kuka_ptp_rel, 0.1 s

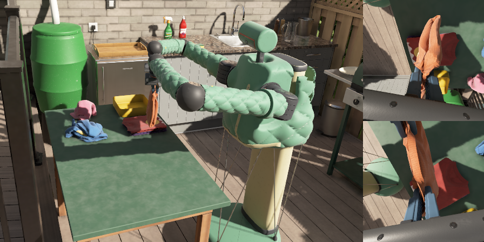R joints 96 90 -79 137 -70 81 -22, 492 -374 1088, 12 35 -93, 94 -33 0, 8. L joints 104 11 -90 111 -73 67 -11, 529 -261 1088, -12 -33 -93, 94 -34 0, 8. Torso joints 624. Base. Camera 1232 1521 1856, -40 -81 -44, -91 41 7

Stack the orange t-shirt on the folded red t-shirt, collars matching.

R: PTP_REL {A1 -0.28, A2 1.76, A3 0.21, A4 -0.27, A5 1.42, A6 0.97, A7 -4.26}
R: GRIP(6.8)
L: PTP_REL {A1 0.67, A2 -1.40, A3 -0.33, A4 0.56, A5 -1.13, A6 -1.09, A7 4.58}
L: GRIP(5.3)
